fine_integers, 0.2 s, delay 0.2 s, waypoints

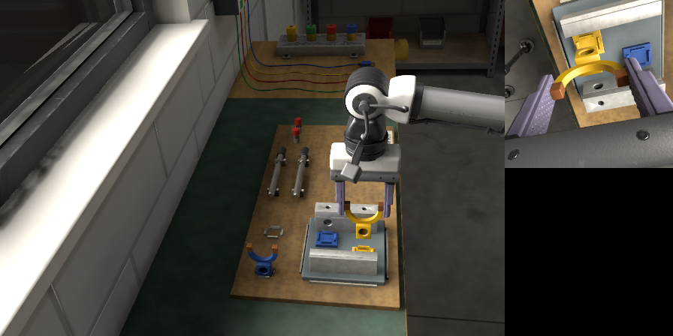R 592 368 145, 0 1 -100, 100 4 0, 66. Camera 548 1147 782, 24 -79 -57, -97 -23 -9
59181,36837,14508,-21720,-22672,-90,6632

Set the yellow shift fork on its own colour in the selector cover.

59123,36716,13062,-21612,-22758,-92,5648
